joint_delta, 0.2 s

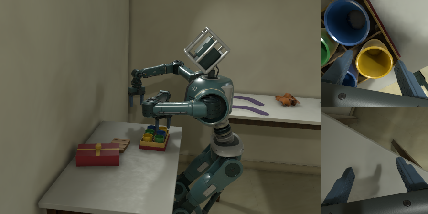R joints 112 65 -116 96 -82 83 -99, 460 -383 142, -1 0 -100, -79 -61 1, 71. L joints 82 -11 -94 96 82 -88 55, 276 -140 72, 0 0 -100, -80 -61 0, 71. Torso joints 322. Base. Camera 298 1765 829, 0 -95 -31, -100 -1 5

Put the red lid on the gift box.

R500499500500500500500500 L525519535513527474490477 B500500500
